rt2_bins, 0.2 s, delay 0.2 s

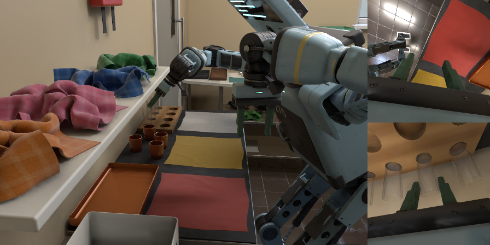R 561 -327 90, 59 -18 -78, 31 95 2, 38. L 345 292 188, 0 1 -100, 100 -9 0, 59. Base. Camera 645 1041 498, -15 -93 -34, -99 16 -1

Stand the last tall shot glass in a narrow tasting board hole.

0 128 128 128 128 128 128 190 128 128 128 128 128 128 118 128 128 128
